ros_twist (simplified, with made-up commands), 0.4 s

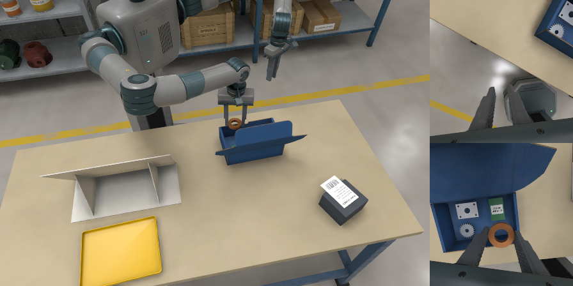R 566 3 167, -1 0 -100, -77 -64 1, 53. L 486 345 150, 1 -10 -99, 3 -99 10, 25. Base. Camera 1110 -624 1068, -46 43 -78, 72 70 -4

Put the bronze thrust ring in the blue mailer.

right_twist: {linear: {x: 0.013, y: 0.120, z: -0.188}, angular: {x: -0.01, y: -0.01, z: 0.49}}
right_gripper: {position: 0.043}
left_twist: {linear: {x: 0.000, y: 0.000, z: 0.000}, angular: {x: 0.00, y: 0.00, z: 0.00}}
left_gripper: {position: 0.025}
cmd_vel: {linear: {x: 0.000, y: 0.000}, angular: {z: 0.000}}
